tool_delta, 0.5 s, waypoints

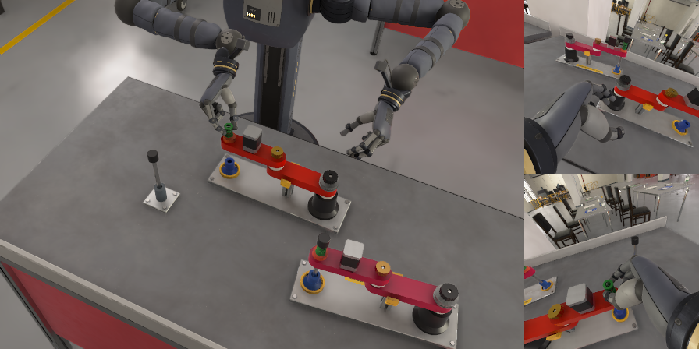R -41 894 902, 43 66 -61, -82 0 -57, 6, tips 15 33 124, 15 64 125, 6 45 63, -10 43 56, -22 42 51. L 274 936 904, -75 64 -13, -17 0 98, 56, tips 15 -11 124, 24 -82 126, 6 -82 125, -10 -40 66, -22 -40 59. Base. Camera 1077, 4 77 64, 100 -5 0

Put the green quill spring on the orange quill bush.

R493497504500500500494t501510497i501490497m500500500r500499500l501499501 L500500500500500500499t500500500i500501500m500500500r500500499l500500500 B500500500
